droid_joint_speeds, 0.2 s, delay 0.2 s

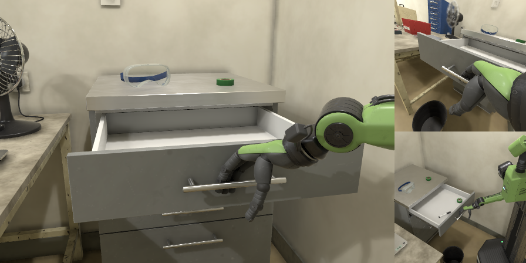R joints -26 12 111 -34 44, 388 -205 746, 31 28 -91, 88 -46 15, 72, tips 15 3 125, 21 90 126, 4 91 125, -12 91 122. Torso joints 727. Camera 152 289 1022, 52 -81 -27, -84 -54 0

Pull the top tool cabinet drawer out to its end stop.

[-0.11, -0.12, 0.07, 0.02, -0.02, 0.28, 0.000, 0.000, 0.000, 0.000, 0.000, 0.000, 0.000, 0.000, 0.000, 0.000, 0.000, 0.000, 0.000]
